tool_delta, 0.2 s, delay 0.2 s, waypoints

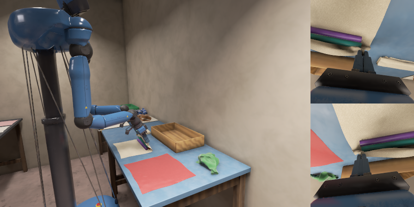R -77 467 1173, 41 90 17, -40 1 92, 2. L -160 469 1363, 41 90 16, -40 2 92, 7. Base. Camera 541, -1 17 99, 100 4 0

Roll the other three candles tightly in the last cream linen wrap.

R519500505500487500501 L516499504500489500498 B500500500
